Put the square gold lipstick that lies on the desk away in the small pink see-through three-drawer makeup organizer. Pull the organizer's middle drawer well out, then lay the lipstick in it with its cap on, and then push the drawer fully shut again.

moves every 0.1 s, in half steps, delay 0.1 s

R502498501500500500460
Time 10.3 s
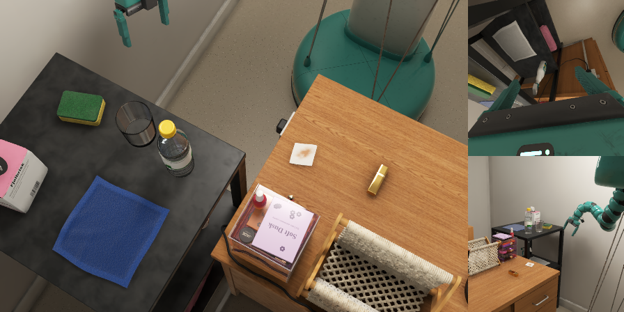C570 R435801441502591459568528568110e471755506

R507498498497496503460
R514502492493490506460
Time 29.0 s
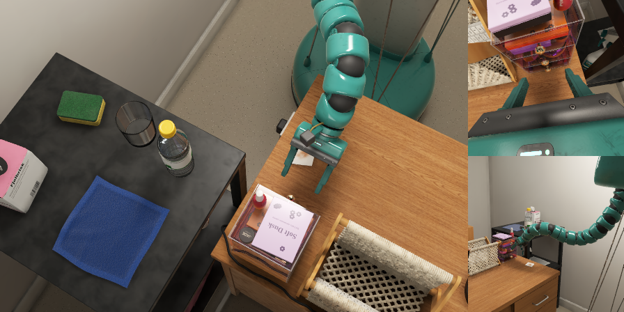C570 R527811351465571439413500550080e546778442

R519464529497502501500
R511482517
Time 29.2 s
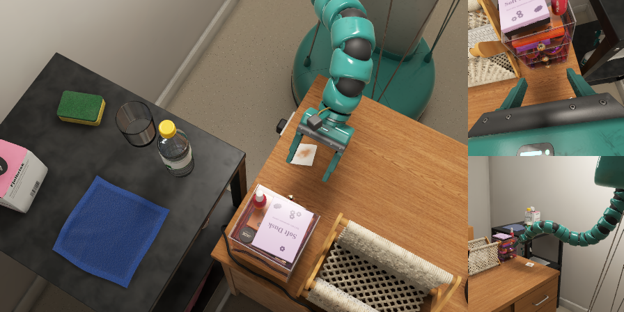C570 R529806355465571439414500550080e546779446

R505490509499500502500
R503496503
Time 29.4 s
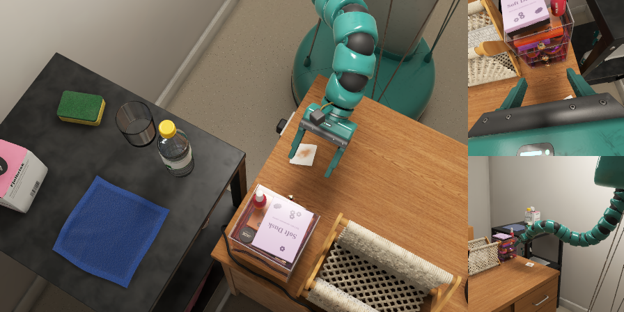C570 R530805356464570439414500550080e546779447

hold
hold
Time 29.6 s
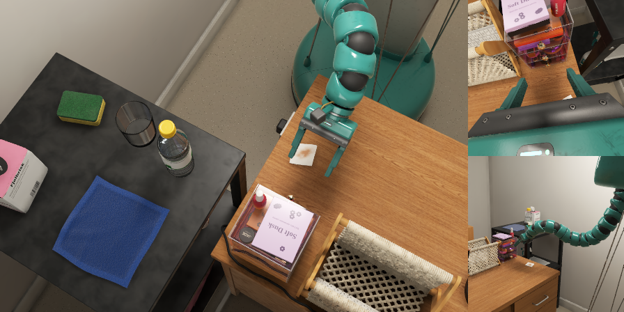C570 R530805356464570438414500550080e546779447

hold
hold
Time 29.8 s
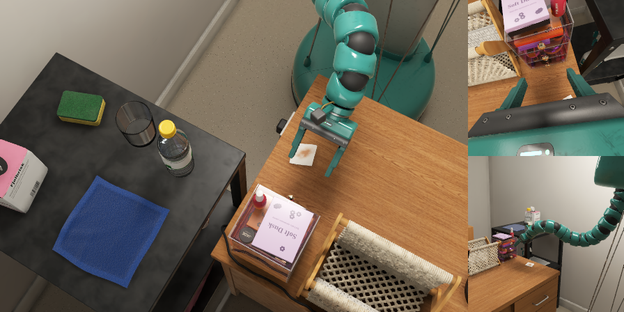C570 R530805356464570438414500550080e546779447

hold
hold
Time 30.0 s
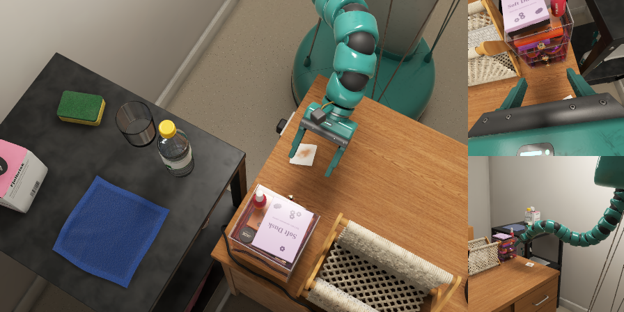C570 R530805356464570439414500550080e546779447

hold
hold
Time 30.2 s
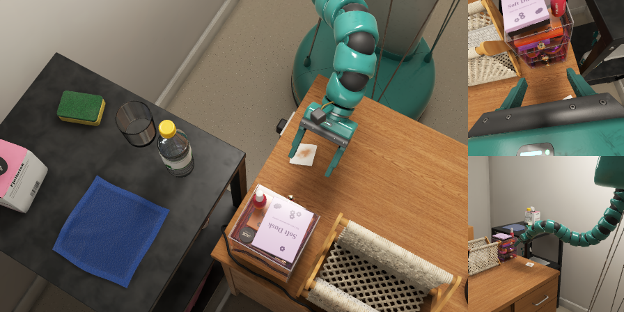C570 R530805356464570439414500550080e546779447

done
